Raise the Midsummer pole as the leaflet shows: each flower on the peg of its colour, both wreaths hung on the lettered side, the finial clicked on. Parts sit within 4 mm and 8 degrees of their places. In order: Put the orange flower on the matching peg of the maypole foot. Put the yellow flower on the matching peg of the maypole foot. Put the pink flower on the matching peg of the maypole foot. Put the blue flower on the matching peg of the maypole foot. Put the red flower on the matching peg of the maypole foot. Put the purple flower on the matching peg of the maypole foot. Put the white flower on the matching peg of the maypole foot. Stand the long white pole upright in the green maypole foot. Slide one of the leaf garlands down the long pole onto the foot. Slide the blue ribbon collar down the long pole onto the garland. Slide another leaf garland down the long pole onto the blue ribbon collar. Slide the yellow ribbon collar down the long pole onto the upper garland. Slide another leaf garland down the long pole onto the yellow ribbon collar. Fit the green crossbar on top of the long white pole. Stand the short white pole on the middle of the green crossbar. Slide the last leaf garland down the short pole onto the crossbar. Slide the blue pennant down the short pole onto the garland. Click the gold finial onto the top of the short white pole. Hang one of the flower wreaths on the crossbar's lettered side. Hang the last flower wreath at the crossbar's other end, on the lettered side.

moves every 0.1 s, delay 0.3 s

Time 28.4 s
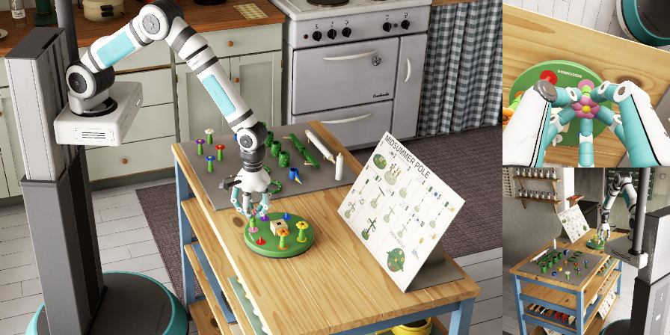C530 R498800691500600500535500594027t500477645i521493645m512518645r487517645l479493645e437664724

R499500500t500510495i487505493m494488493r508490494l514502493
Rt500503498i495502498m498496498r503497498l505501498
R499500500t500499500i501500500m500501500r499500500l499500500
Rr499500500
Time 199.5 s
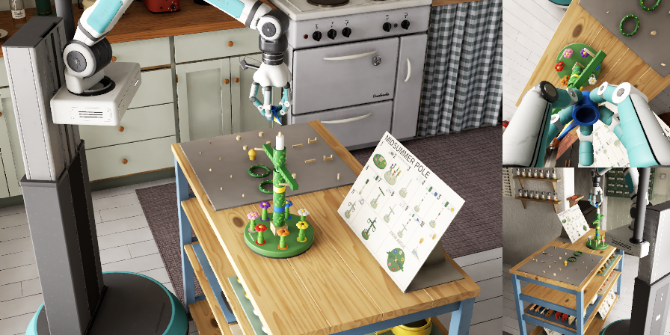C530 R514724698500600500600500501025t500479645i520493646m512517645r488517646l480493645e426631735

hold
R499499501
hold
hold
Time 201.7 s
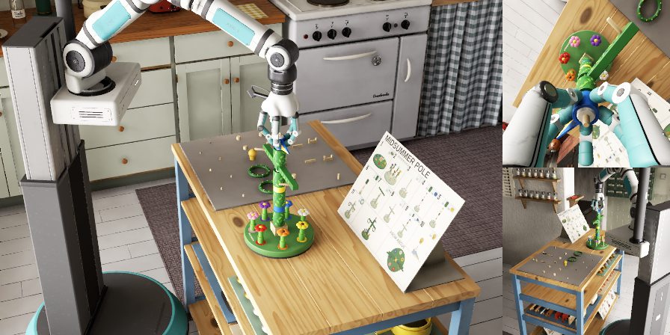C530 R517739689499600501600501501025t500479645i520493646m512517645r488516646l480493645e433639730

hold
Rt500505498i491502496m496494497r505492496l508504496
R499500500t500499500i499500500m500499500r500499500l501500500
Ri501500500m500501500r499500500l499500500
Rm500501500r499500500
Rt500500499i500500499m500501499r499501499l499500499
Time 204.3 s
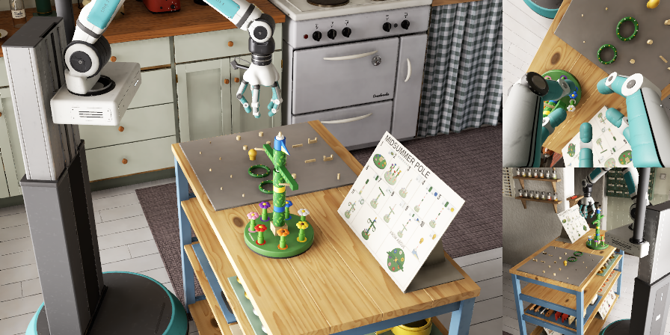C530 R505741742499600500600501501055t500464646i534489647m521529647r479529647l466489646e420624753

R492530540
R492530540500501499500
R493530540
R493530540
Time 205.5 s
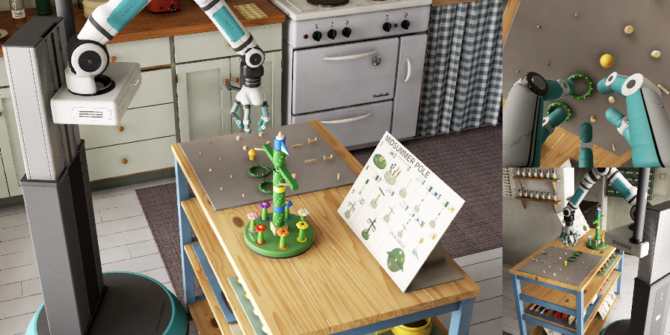C530 R498783798499600499600501500055t500464646i534489647m521529647r479529647l466489646e438642779

R495525513
R496515507
hold
hold
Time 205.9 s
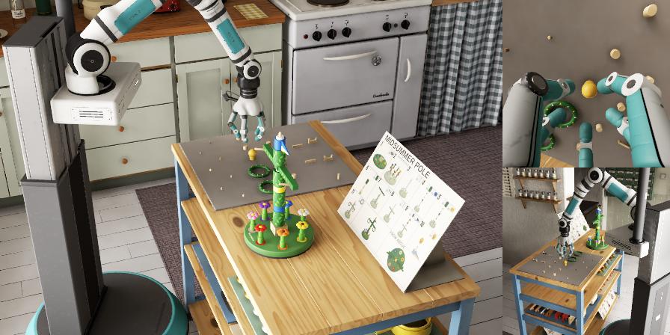C530 R496799809500600500600500500055t500464646i534489647m521529647r479529647l466489646e444652787

hold
hold
hold
hold
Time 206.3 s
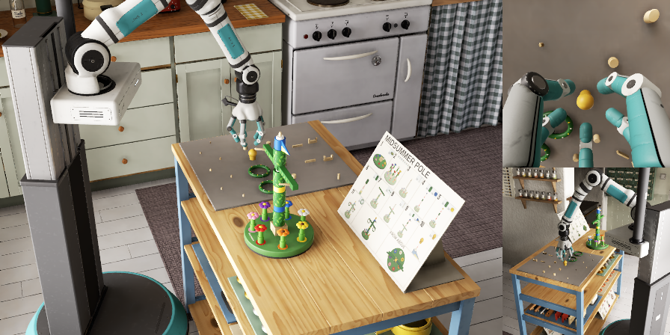C530 R496801810500600500600500500055t500464646i534489647m521529647r479529647l466489646e444653787

R499499498
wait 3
R504504496t500502500i497501500m498497500r503497500l503501500
R509509493500499500500t500506500i493502500m496494500r505494500l506502500
R509515492t500509500i490503500m494492500r506491500l509503500
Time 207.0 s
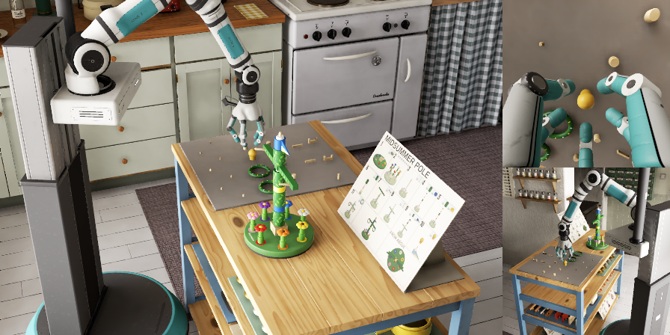C530 R496801810500600500600500500055t500464646i534489647m521529647r479529647l466489646e444653787

R506520494t500511501i489504500m493491500r507491500l511503500
R503518497t500511501i489504500m493491500r506491500l511504500
R500514499t500504500i495502500m497495500r504495500l505501500
R499507499t500504499i495502499m497496499r503496499l505502499
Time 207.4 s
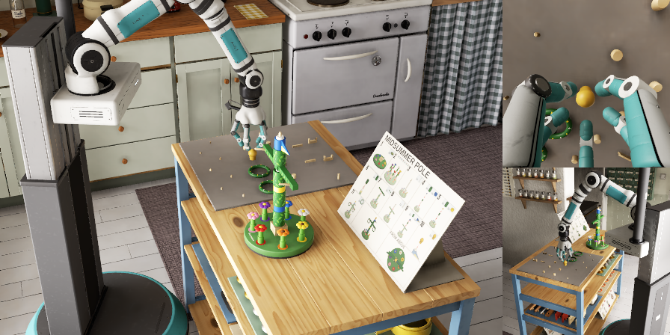C530 R499807807500600500600500501040t500471646i527491647m516523647r484523647l472491647e448659786

Rt500504498i495501498m497496498r504495497l505501498
Rt500508496i491503495m494492495r506491494l510503495
Rt500509496i490503494m493491494r506490494l511503494
Rt500509496i489503494m493490494r507489494l512504494
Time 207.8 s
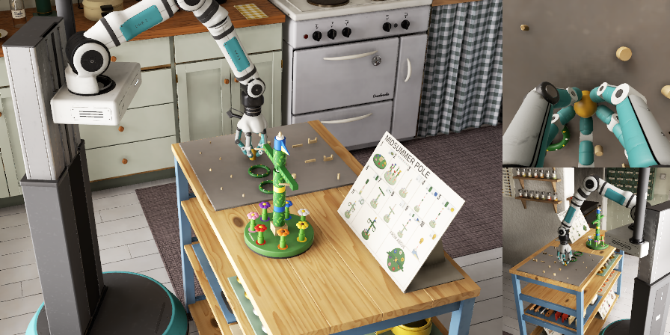C530 R500812807500600500600500501027t500478647i520494647m512517647r488518648l479493647e450663787

Rt500510495i488503494m492490493r507489493l513504493
Rm492489493r508488493l514504493
Rt500511495i486504493m491488492r508487492l515505492
Rt500512494i485504492r509486491l516505491
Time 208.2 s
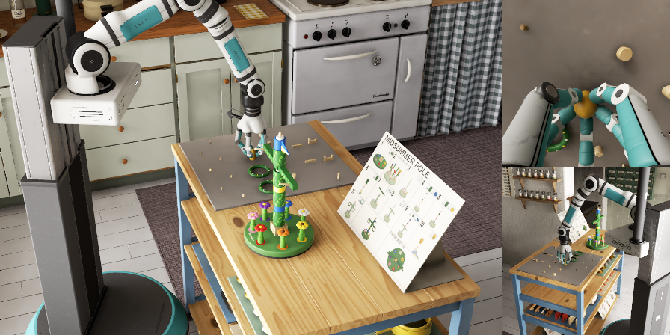C530 R500812807500600500600500501025t500479646i519494646m512516646r488517647l480493646e450663787

R499497499t500513493i484505491m490487490r510485490l517505490
R499488499t500514493m489486490r510484489l518506489
R499477499
R499464497i483505490m489485490r510483489l519506489
R500454493i482505490
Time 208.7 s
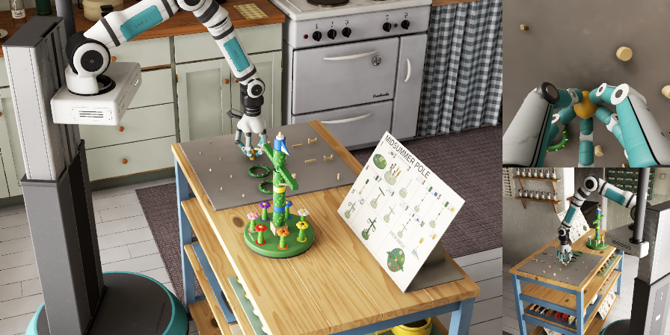C530 R500811807500600500600500501024t500479646i519494646m511516646r489516646l480494646e449661787

R501451483t500515492i481506489m488484489r511482488l520506488
R502455474t500517490i479506487m486482487r512480486l523507486
R503460466t500519490i477507486m485481486r513479485l524507485
R503463461t500519489i476507485m485480485r514478484l525508484
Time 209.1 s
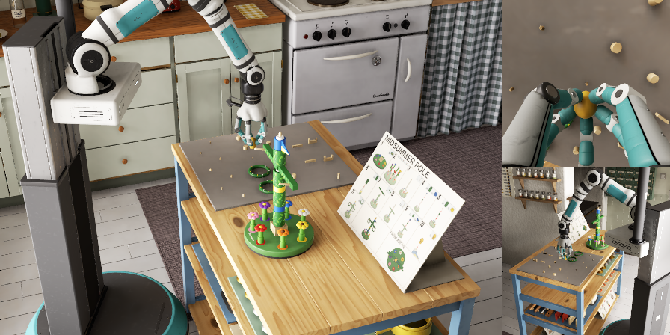C530 R500795805500600500600500501024t500479646i519494646m511516646r489516646l480494646e442648782

R504464459t500520489i475507484m485479484r514477483l526508483
R504465459l527508482
R504465459
R504465459
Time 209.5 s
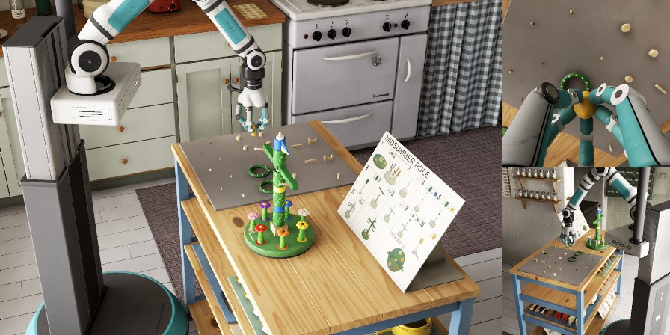C530 R501777789500600501600500501023t500480646i518494646m511515646r489516646l480494646e435636771

R504465459
R503465459
R504465459
R504465459
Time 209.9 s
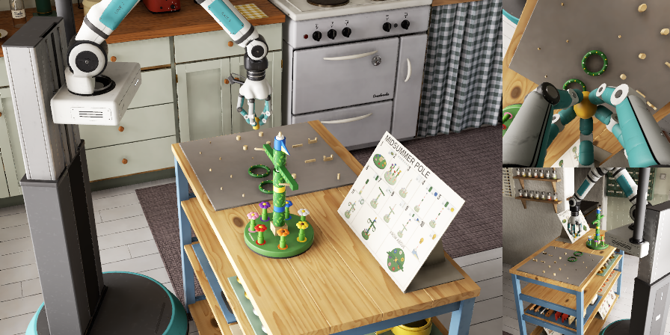C530 R503762771500600501600500501023t500480646i518494646m511515646r489516646l480494646e427629762

R504465459
R504466459t500519489i476506485m485480485l526507483
R504466459
R504465458
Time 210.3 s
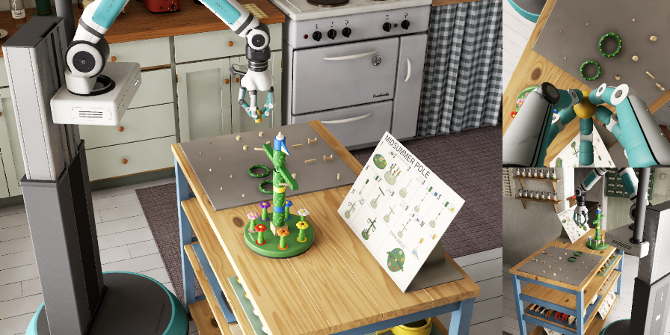C530 R504746753500600501600500501023t500480646i518494646m511515646r489516646l480494646e420624755

R504466458
R505470457
R509476454
R512482451
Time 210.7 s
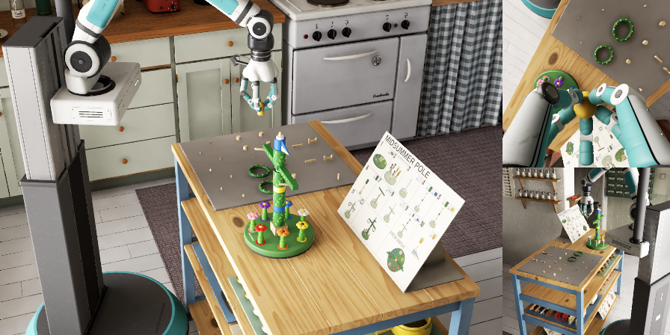C530 R506731735500600500600500501023t500480646i518494646m511515646r488516646l480493646e416622749

R514490450t500518490i478505487m486482487r512479486l524507485
R515497450t500520489i476506485m485480485r513477484l527508483
R516501451
R515502455t500518490i478505487m487482487r512479486l524507485
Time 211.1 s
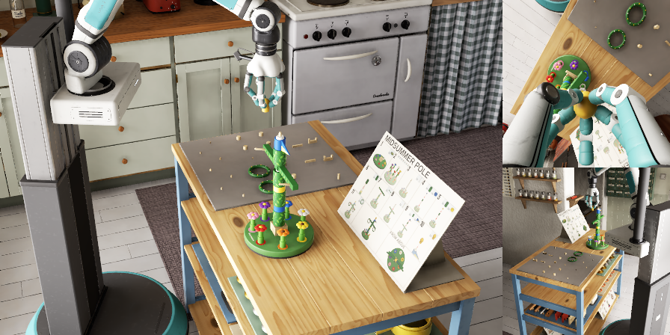C530 R510722714500600500600500501023t500480646i518494646m511515646r488516646l480493646e420625742

R511501465t500516491i480504488m488484488r511480487l522507486
R507500477t500514493i483503491m490486491r509483490l520506489
R503500489i484503491m490487491
hold
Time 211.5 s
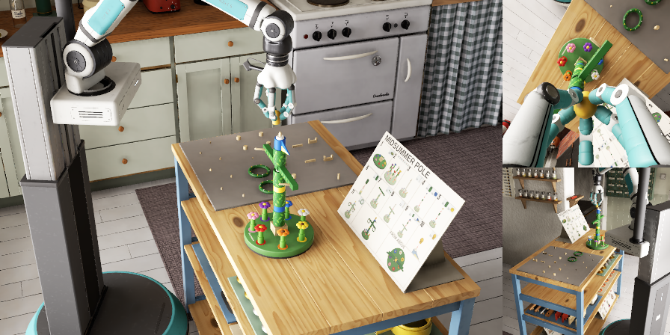C530 R516722693499600501600501501023t500479646i518494646m511515646r488516646l480493646e427633733

hold
hold
hold
hold
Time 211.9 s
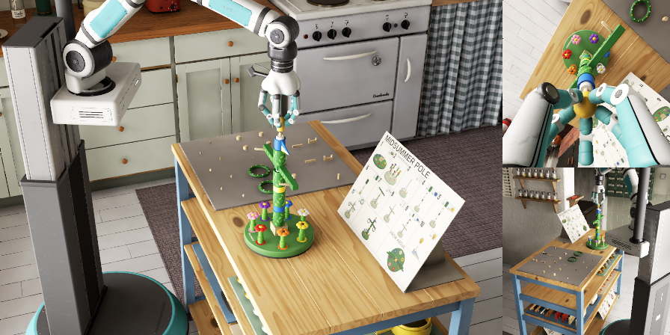C530 R518723689500600500600500501024t500479646i518494646m511516646r488516646l480493646e429634732

R499499501m491488492r508484490l519506488
hold
hold
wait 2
R498501501
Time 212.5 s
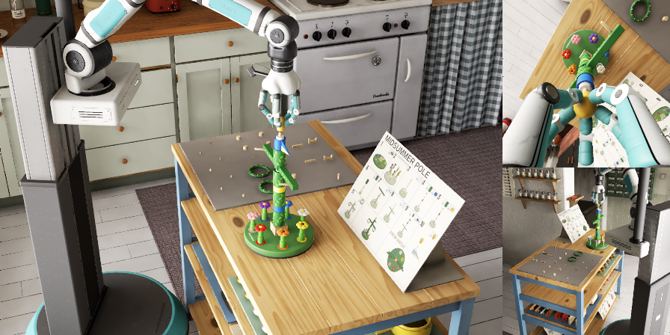C530 R518723689500600500600500501024t500479646i518494646m511516646r488516646l480493646e429634732

R498502501
R498503500
R498505500
R499505500
R499504500t500515492i484502492r508483490l520506488
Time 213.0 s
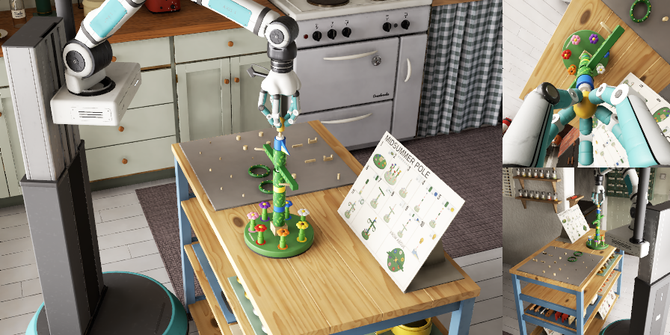C530 R518723689500600500600500501024t500479646i518494646m511516646r488516646l480493646e429634732

R499504500
R499505500
R499505500
R498505500
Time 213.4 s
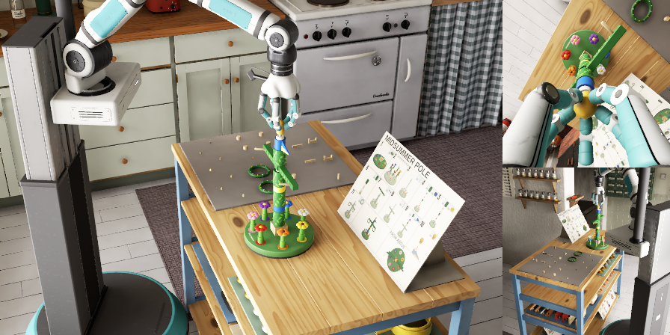C530 R518726689500600500600500501024t500479646i518494646m511516646r488516646l480493646e429635731

R498506500t500516491i483503490m490487491r509482489l521506487
R499508500t499518490i480504488m488484489r511480487l524507485
R499510500t499520489i477505486m487482487r512478485l526508483
R498512500t499521487i475505484m485480484r514476482l529508480
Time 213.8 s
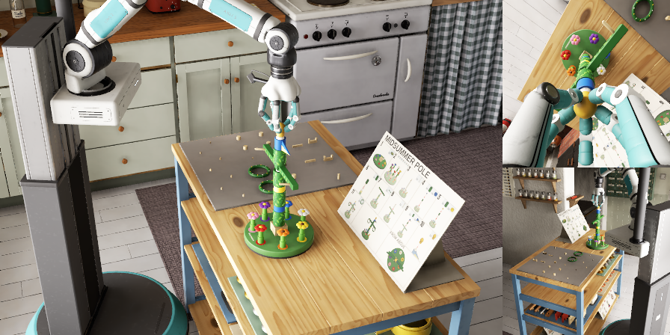C530 R517728689500600500600500501024t500479646i519494646m511516646r488516646l480493646e429635731

R498512500t500520488i474509483m484477482r517477482l527509483
hold
Ri474508482r517477481l527509482
hold
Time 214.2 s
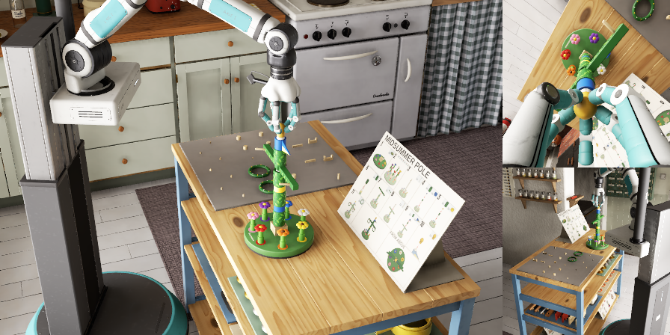C530 R518728689501600499600499501023t500480646i518494645m511515645r489516646l480494645e430635731

hold
R499506501
R499500501
R499496500
R499494500
R498493500t500517491i479507487m486481486r514480486l523507487
Rt500514492i482506489m488484488r512483488l520506489
